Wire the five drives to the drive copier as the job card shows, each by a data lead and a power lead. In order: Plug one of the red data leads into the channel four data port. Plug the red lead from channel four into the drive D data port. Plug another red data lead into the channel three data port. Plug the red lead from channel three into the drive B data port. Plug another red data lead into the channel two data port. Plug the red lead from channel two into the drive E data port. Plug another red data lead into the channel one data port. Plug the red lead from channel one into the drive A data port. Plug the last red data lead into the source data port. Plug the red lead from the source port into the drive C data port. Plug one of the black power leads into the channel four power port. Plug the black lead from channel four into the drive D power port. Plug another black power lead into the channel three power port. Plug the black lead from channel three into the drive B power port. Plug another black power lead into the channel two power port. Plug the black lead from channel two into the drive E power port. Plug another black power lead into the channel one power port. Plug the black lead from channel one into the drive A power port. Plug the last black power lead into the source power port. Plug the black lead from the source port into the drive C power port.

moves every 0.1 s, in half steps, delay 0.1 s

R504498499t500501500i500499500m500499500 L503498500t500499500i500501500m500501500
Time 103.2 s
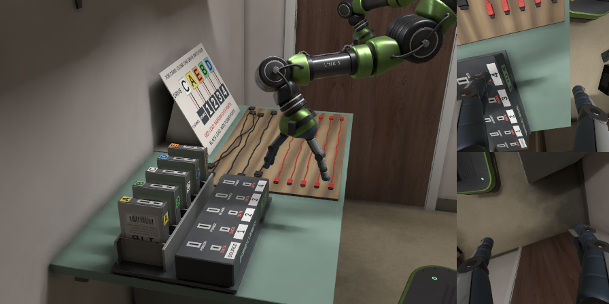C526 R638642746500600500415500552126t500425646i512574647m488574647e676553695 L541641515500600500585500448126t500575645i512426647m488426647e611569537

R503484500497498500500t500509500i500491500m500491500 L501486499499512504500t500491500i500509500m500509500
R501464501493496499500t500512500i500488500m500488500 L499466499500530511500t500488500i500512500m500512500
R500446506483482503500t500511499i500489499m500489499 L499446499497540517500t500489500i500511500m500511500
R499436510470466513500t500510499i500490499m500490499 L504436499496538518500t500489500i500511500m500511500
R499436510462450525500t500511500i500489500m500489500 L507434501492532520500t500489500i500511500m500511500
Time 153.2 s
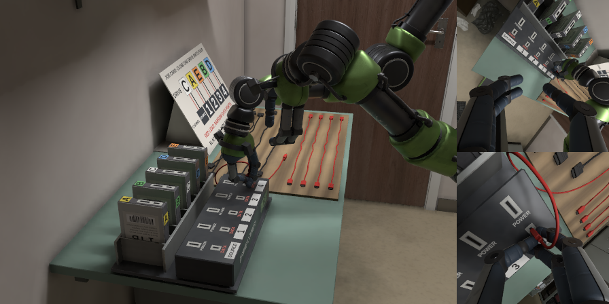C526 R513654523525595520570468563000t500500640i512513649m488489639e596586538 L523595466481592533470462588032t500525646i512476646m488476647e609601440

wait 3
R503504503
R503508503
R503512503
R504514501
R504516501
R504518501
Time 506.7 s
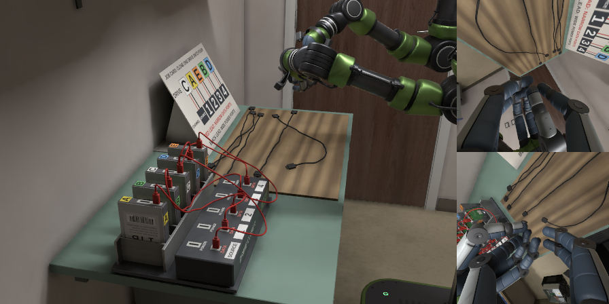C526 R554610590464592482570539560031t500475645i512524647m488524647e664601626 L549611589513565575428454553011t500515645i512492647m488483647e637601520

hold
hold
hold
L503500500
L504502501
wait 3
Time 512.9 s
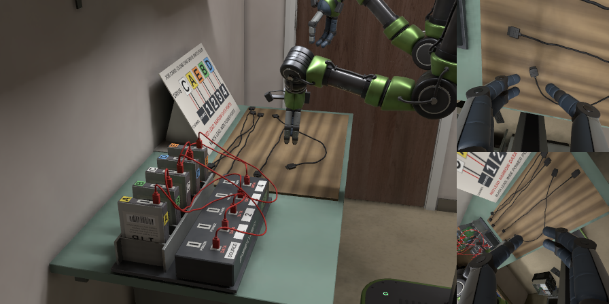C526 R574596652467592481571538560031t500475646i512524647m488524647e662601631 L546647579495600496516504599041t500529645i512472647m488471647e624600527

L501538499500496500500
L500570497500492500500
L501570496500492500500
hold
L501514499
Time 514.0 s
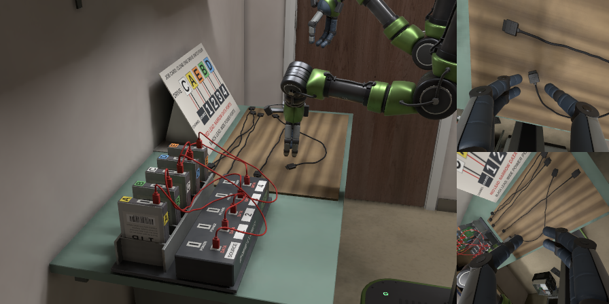C526 R574596652467592481571538560031t500475646i512524647m488524647e661601631 L546657579496600496512504599032t500526645i512479647m488474647e625600526

hold
hold
Li500502500m500501500
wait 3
L503514500
L503528500
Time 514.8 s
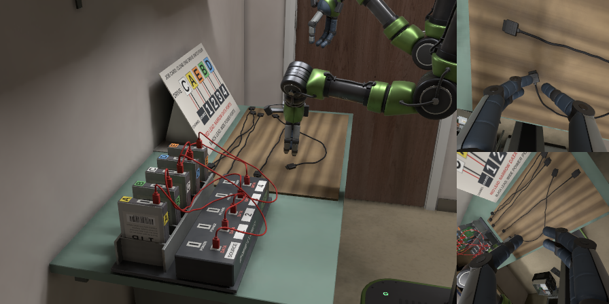C526 R574596652467592481571538560031t500475646i512524647m488524647e661601631 L546657579496600496512504599020t500522645i512492646m488479647e625600526

L503540500500498500500
L503544500
L503542500
L503538500
L501530499
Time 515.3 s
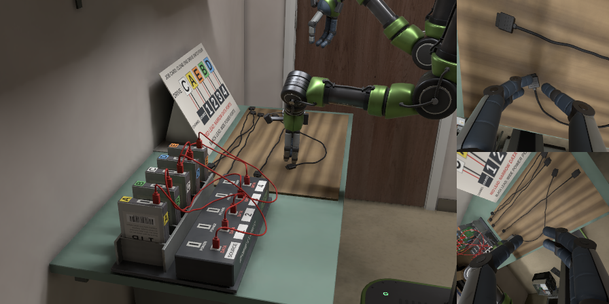C526 R574596652467592481571538560031t500475646i512524647m488524647e661601631 L546665579496600496511504599020t500522645i512492646m488479647e625600527

L501520499
L501514499
L501510499
L503508500
hold
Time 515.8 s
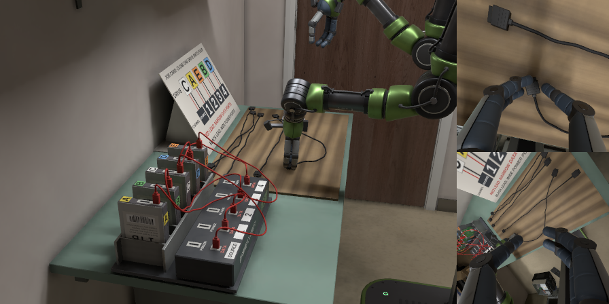C526 R574596652467592481571538560031t500475646i512524647m488524647e661601631 L546669579495600496511504599020t500522645i512492646m488479647e624600527

L504504499i500501501
hold
hold
Li500501501
Lt500493500m500505500
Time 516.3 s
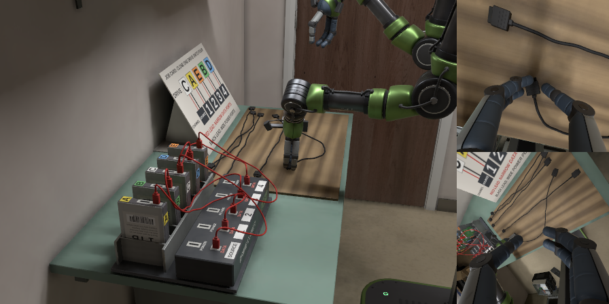C526 R574596652467592481571538560031t500475646i512524647m488524647e661601631 L546669579495600496511504599020t500522645i512492647m488479647e624600527

hold
Li500499500
Lt500495500
Lt500493499i500498499m500503499
Lt500492499m500504499
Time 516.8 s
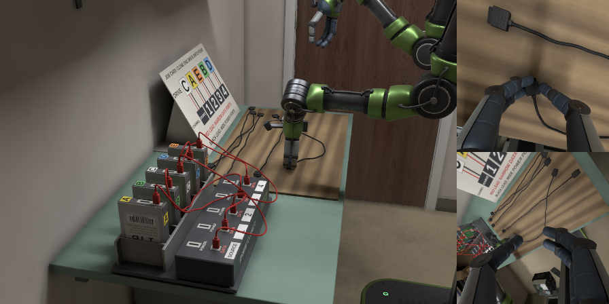C526 R574596652467592481571538560031t500475646i512524647m488524647e661601631 L546669579495600496511504599014t500518646i512492647m488482647e624600527

Lt500492497m500506498
R503498497 Lt500492497i500500501m500508498
Lt500492496i500502502m500509497
hold
hold
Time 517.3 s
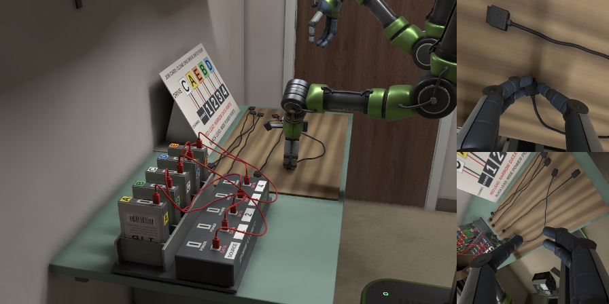C526 R574596652467592481571538560031t500475646i512524647m488524647e662601631 L546669579495600496511504599012t500515646i512491647m488482647e624600527

Lt500501500i500501499m500503499
Lm500505499
Lt500499500i500500498m500506498
Lt500497500m500507498
Lt500495499m500507498
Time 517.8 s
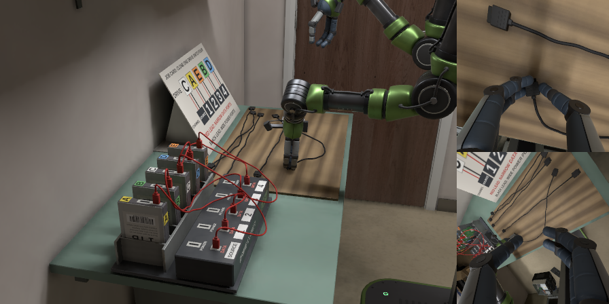C526 R574596652467592481571537560031t500475646i512524647m488524647e662601631 L546670579495600496511504599013t500518646i512492645m488483647e624600527

L504496499t500493498i500499501m500508497
L504490499t500492497
L503484497t500491497i500500502m500509497
L501480499t500491497m500510497
L501472499t500491497m500511497
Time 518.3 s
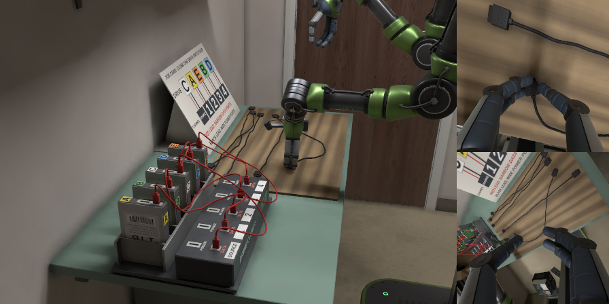C526 R574596652467592481571538560031t500475646i512524647m488524647e662601631 L547668579496600496511504599012t500516646i512492647m488482647e625600527

L500464500i500501500m500513496
L501460499i500501499m500514495
L501460499
L501470499
hold
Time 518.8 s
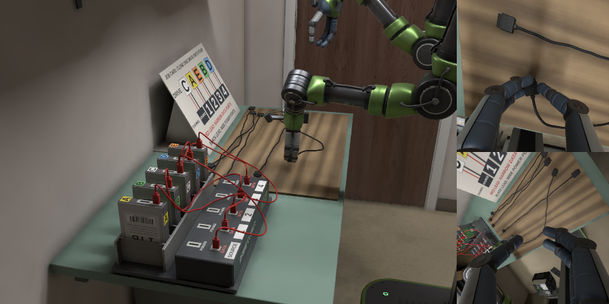C526 R574596652467592481571538560031t500475646i512524647m488524647e662601631 L547662579496600496511504599011t500515645i512492647m488482647e625600526

hold
hold
hold
R494500475499500499500 L503462500
R485500449497498494500 L503426500503496500500
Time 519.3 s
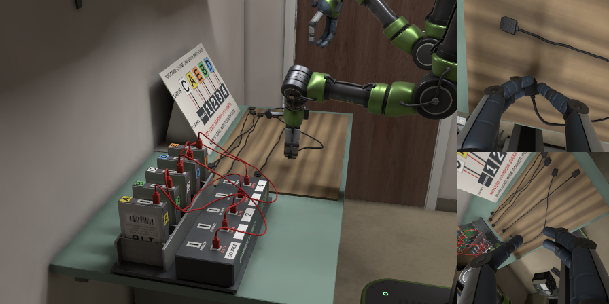C526 R574596652467592481571538560031t500475646i512524647m488524647e662601631 L546660579496600496511504599011t500515645i512493646m488482647e625600526

R476500418497498492500 L503396506511486497500
R470500399497498492500 L504390507521472493500
R470500390498500493500 L503398511532462487500
R470500390497500494500 L506410514538456484500
R473500396499500496500 L506422517542454480500
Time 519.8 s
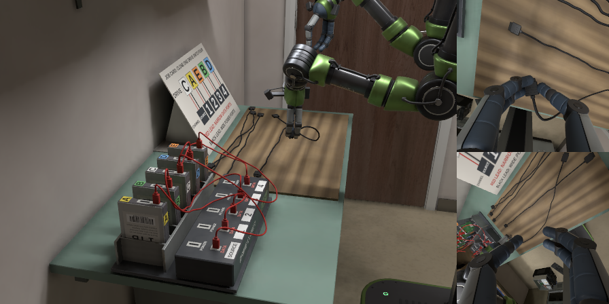C526 R569596637472594480572535560031t500475646i512524647m488524647e661601630 L547642580498600505499495600011t500515645i512493646m488482647e626600525

R475498400 L507430515542456477500
R476498404 L507434515544456475500
R477498406500500503500 L507436515544458475500
R479498407 L507438515545458474500
R480498406500500506500 L509440514546460472500
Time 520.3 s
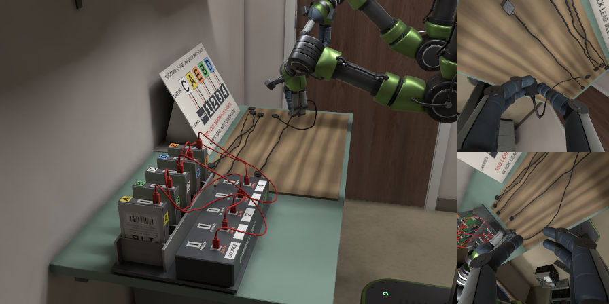C526 R563596617474594479573533560031t500475646i512524647m488524647e660601628 L548628584508593535465469589011t500515645i512493646m488482647e630601523

R482498407500502508500 L507440513546462470500
R483498408502502510500 L509440511546466470500
R485498415502500510500 L509442511543470470500
R486496425502500510500 L507450510539474471500
R491496449 L506466506528482480500
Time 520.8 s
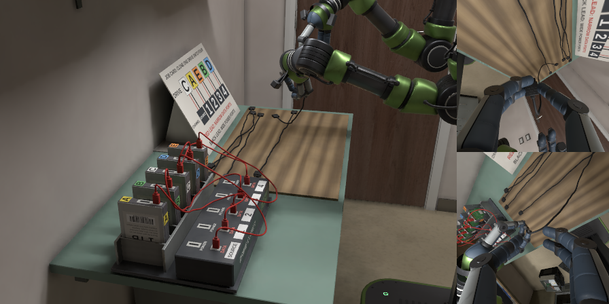C526 R559596599469593481572536560031t500475646i512524647m488524647e659601626 L549615588512575565437455564011t500515645i512493646m488482647e635601521

hold
R501498490
hold
hold
hold
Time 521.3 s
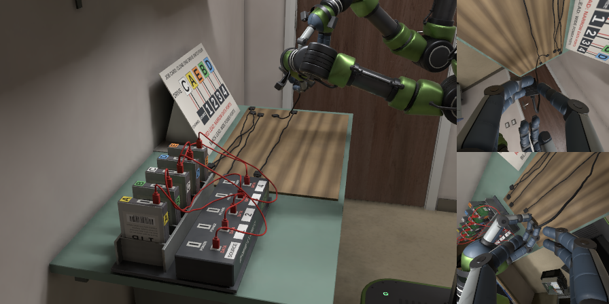C526 R558596592467592481571538560031t500475646i512524647m488524647e658600625 L550611589513566574428454553011t500515645i512493646m488482647e638601520

hold
hold
R503500503 L504500501
hold
hold
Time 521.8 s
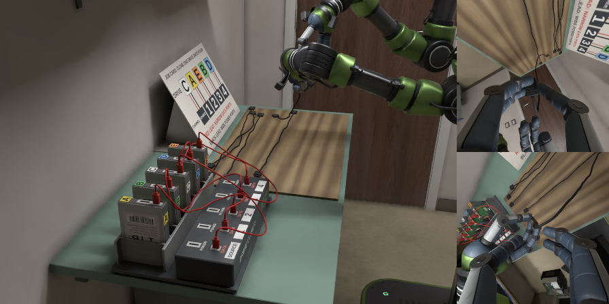C526 R558596592467592481571538560031t500475646i512524647m488524647e658600625 L550611589513566574428454553011t500515645i512493646m488482647e638601520

hold
hold
hold
hold
hold
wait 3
